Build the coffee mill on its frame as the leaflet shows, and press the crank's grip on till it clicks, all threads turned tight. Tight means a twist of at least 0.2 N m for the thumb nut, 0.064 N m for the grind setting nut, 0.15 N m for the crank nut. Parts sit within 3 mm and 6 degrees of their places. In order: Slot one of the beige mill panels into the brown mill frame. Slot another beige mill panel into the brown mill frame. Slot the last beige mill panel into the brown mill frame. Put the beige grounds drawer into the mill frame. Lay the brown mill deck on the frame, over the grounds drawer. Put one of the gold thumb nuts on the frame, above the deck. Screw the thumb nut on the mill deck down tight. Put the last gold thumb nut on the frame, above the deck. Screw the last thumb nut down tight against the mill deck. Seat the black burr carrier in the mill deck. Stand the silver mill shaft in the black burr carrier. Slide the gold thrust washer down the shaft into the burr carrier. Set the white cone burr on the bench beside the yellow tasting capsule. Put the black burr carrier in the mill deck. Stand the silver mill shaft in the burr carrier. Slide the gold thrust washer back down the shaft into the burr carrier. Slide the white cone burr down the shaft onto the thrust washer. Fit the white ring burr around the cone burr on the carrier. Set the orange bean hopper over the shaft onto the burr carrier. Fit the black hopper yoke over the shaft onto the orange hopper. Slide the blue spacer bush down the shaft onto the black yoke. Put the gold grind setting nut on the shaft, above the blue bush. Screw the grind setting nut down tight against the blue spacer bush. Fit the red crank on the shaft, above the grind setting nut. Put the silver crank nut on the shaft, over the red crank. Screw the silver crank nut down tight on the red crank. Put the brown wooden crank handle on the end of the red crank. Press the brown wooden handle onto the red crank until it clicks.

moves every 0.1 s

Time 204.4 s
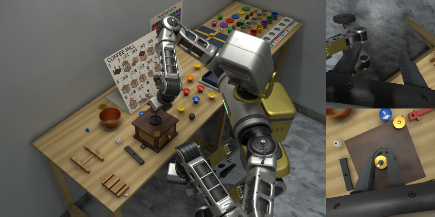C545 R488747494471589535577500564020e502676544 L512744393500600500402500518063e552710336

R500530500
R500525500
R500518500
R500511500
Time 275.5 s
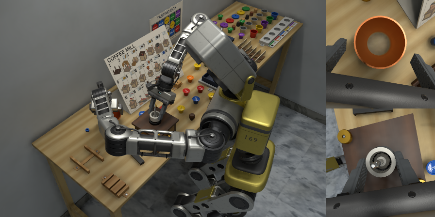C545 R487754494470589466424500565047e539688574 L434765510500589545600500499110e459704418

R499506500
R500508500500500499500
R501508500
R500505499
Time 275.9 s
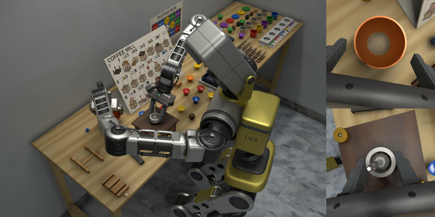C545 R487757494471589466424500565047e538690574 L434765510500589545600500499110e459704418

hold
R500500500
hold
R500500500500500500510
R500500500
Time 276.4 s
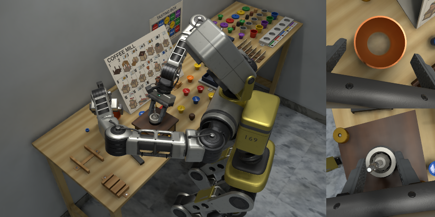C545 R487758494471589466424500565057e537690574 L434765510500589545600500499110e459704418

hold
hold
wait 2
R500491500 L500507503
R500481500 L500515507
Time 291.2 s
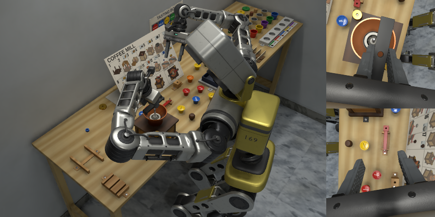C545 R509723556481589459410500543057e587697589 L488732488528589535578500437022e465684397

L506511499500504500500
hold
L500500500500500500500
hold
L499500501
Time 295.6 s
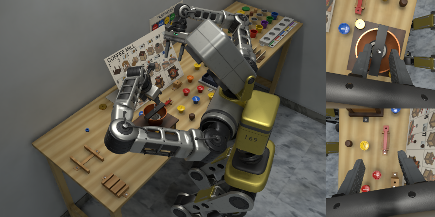C545 R509723556481589459410500543057e587697589 L488731494529590534576500435031e464682404

L486494490
L477505484
L469514478
L464522474
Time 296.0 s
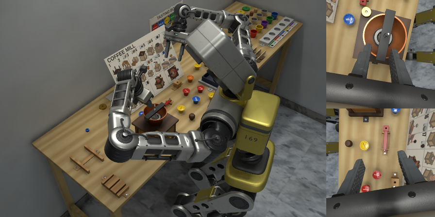C545 R509723556481589459410500543057e587697589 L478732488529589534576500435031e464686397

L461526473
L461529472
L462530473e503515484
L465531475
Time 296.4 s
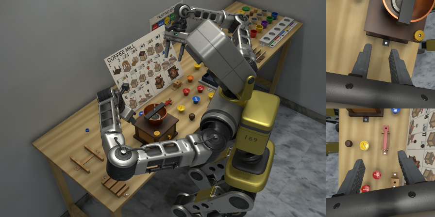C545 R509723556481589459410500543057e587697589 L461744476529589534576500435031e465695388

L470529480
L480525487
L489520493
L496511498
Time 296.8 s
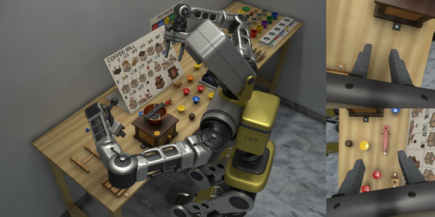C545 R509723556481589459410500543057e587697589 L452755470529589534576500435031e465700386

L499503500
hold
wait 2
B499500501
B493500506
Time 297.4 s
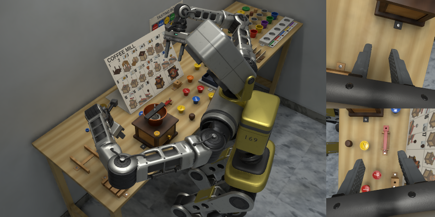C545 R509723556481589459410500543057e587697589 L451756470529589534576500435031e465700386

B482500516
B469499527
L501499498 B457499536
R501500499 B448498544
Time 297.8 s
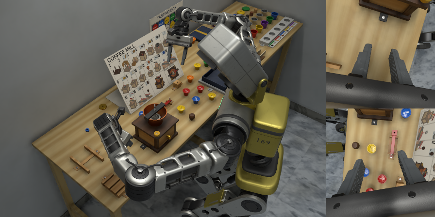C545 R513723547484589458407500536057e588697585 L462756456527589536581500441031e482700373

B441497550
B438497554
R500499500 B437497554
B440497552
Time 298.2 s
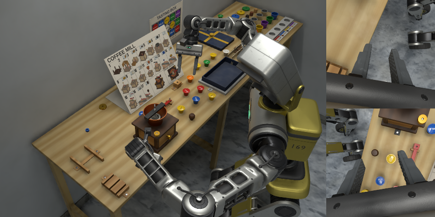C545 R525723527491589456402500521057e593697577 L489756430520589540589500455031e522700351

L500500500 B445497548
B453498541
B463499533
R500501501 B474499523
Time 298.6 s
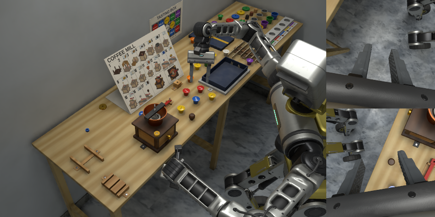C545 R536723513496589455400500508057e597697571 L514756412515589542594500467031e556700338

L499501501 B487499511
L499501502 B501500504
B514501506
B525501514
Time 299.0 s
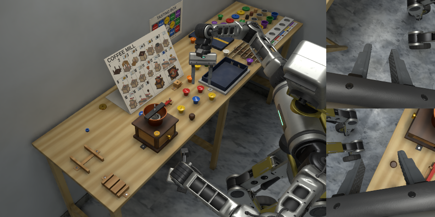C545 R536723511497589455400500505057e595697571 L516756409514590542595500469031e560700336

B536501521
B546501526
L499500499 B554501530
B559501534
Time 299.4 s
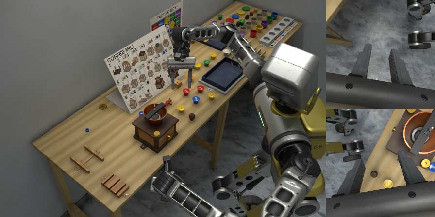C545 R512723504501589455400500498057e567697568 L499756401511590543597500477031e549700332

B563502536
B564502536
B562502535
R500500500 B558502533
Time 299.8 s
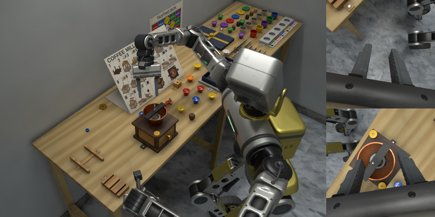C545 R478723491506589455401500487057e526697561 L477756387506589544599500487031e534700324

B552502530
B544501525
B534501519
B523501513
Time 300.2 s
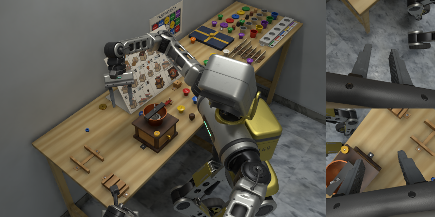C545 R454724479510589456402500479057e497697552 L462756375503589545600500495031e524700317

L501500501 B511500506
R501499501 B503500499
B499500490
B500500482
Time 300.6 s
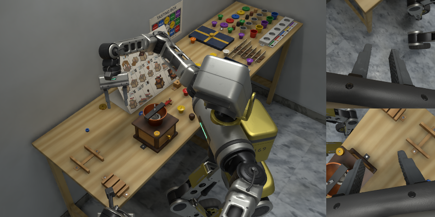C545 R452723478510589456402500479057e494697552 L459756375502589545600500495031e521701316

R500500500 B501500473
L499500501 B502500465
B503500457
R501500501 B503500451
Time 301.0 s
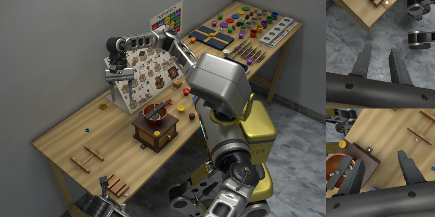C545 R456723489505589455401500489057e506697558 L453756386507589544599500485031e508700321

L499500500 B503500444
B503499438
B503499432
B503500428
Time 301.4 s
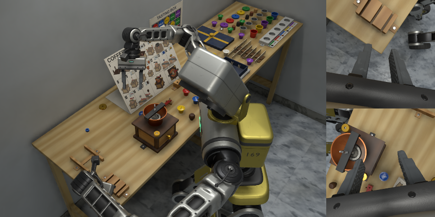C545 R466723507496589455400500508057e528697566 L443756406515589542594500467031e486700332

B503500424
R500500500 L500500500 B503500422
B503500420
B503500419
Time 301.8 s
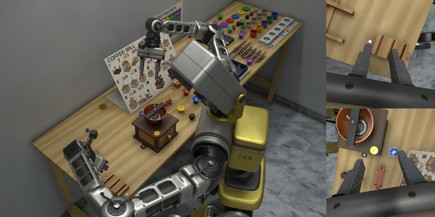C545 R484723527486589457405500531057e557697569 L437756434525589537584500445031e461700352

B504500418
B504500419
B504499421
B503499424
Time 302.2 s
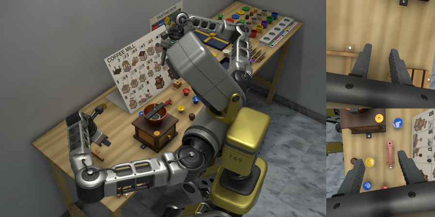C545 R506723542476589462416500554057e588697565 L438756464533589530568500426031e441700379

B503500428
B503500433
B503500438
B502500443
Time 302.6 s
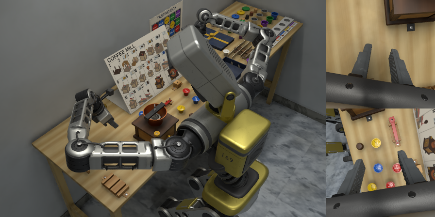C545 R528723550468589468429500570057e612697556 L445756488539589522551500414031e430700404

B502500449
B502500457
R499500500 B502500465
L500500499 B501500473
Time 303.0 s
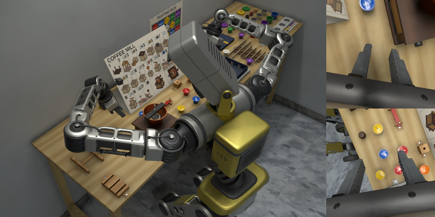C545 R542723553464589472439500579057e627697547 L452756503541590517539500408031e426700422

B500500481
L499500499 B500500490
R499500500
hold
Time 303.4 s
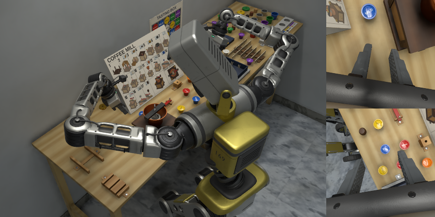C545 R546723554463589474442500581057e631697544 L454756506542590516535500406031e425700426

hold
hold
L490503499499500502500
L477507498498500504500
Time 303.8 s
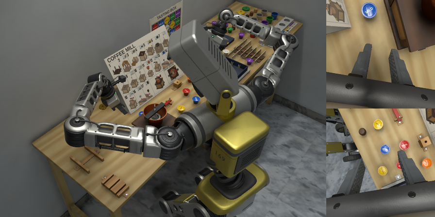C545 R546723554463589474442500581057e630697544 L452756506541590515535500406031e425701426

L461513498497501509500
L449517497495501513500
L442519496494501516500
L439521495493501518500
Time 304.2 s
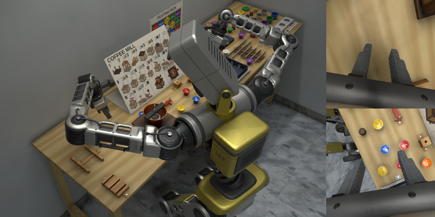C545 R546723554463589474442500581057e630697544 L432763505525597509534500406031e426701429

L441522495493501518500e503498515
L447522496494500516500
L462520497496500511500
L477518498498500506500
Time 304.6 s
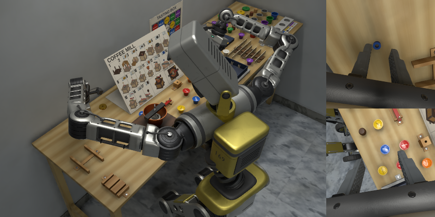C545 R546723554463589474442500581057e630698544 L410772503503600500534499406031e427702435

L490511499
L497503501500500502500
hold
hold
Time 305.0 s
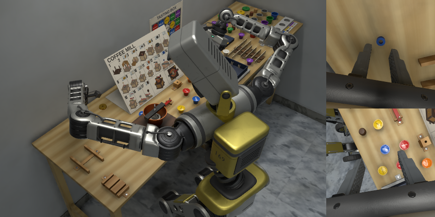C545 R546723554463589474442500581057e630697544 L407775503500600500534500406031e427703436

L501508500
L501516500
L501521500
L500521500
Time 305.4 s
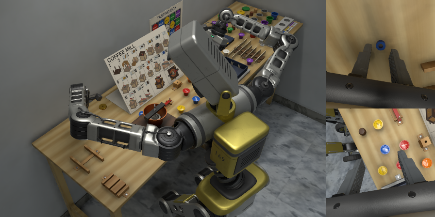C545 R546723554463589474442500581057e630698544 L407781503500600500534500406031e427706437

L500517500
L500512500
L500506500
hold
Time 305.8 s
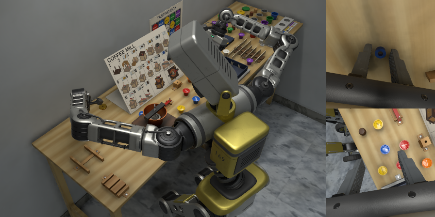C545 R546723554463589474442500581057e630698544 L407787503500600500534500406031e427709438

hold
L500500500501500500483
hold
hold
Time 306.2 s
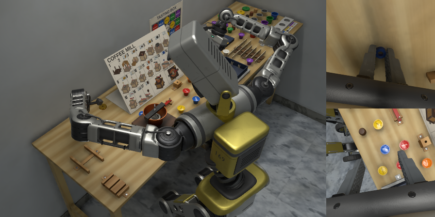C545 R546723554463589474442500581057e630698544 L407787503500600501534501406017e427709437

hold
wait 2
L502491500
L506482499
L517472498
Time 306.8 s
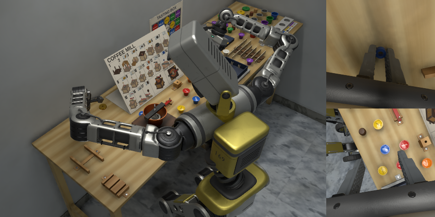C545 R546723554463589474442500581057e630698544 L409781503500600501534501406017e427707436

L528467496
L538464495
L544465494499500499500
L546466494e501481490
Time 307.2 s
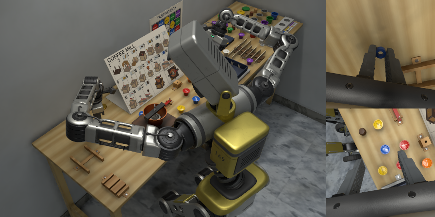C545 R546723554463589474442500581057e630698544 L426766501500600500533501406017e426699430

L547467494e502481494
L549467494e503482497
L549468494e504483500
L549469494e505482503
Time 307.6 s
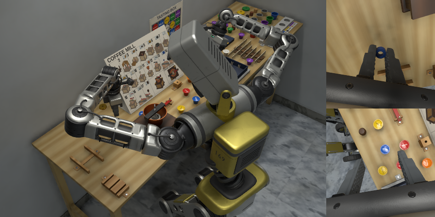C545 R546723554464589474442500581057e630697544 L447752497500600500534500406017e427691428

L550469494
L550469494
L550471494
L548473494
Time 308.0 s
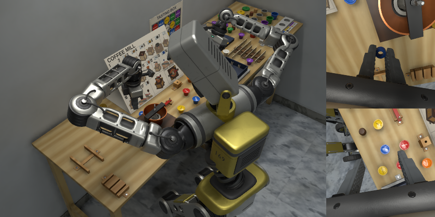C545 R546723554464589474442500581057e630697544 L469738494500600500534500406017e431683432

L545477494
L536486495
L525495497e507489509
L512500499
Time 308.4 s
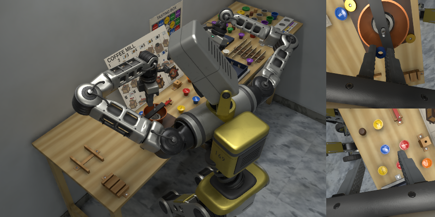C545 R546723554463589474442500581057e630697544 L483733492500600500533500406017e435676438

L503500500
L500500500
hold
L501500501
L504501502
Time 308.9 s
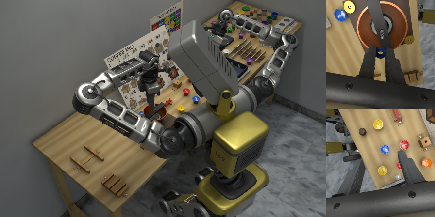C545 R546723554463589474442500581057e630697544 L484733492500600500534500406017e435676438

L509502504
L510502505
L509502505
L506503503
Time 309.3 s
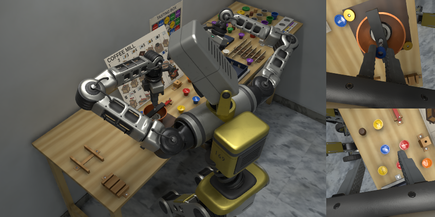C545 R546723554463589474442500581057e630697544 L488734494500600500534500406017e437675442

L502503501501500500500
L500505500
L500508500
L501510500
